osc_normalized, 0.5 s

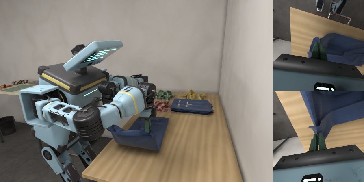R 513 -82 1015, 0 0 -100, 0 100 0, 5. L 300 -74 1013, 1 -1 -100, -1 100 -1, 2. Base. Camera 729 -815 1448, -33 90 -29, 94 33 -5

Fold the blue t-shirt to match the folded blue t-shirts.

[0.003, 0.315, 0.184, 0.000, 0.000, 0.000, 0.94, 0.002, 0.312, 0.178, 0.000, 0.000, 0.000, 1.00, 0.000, 0.000, 0.000]
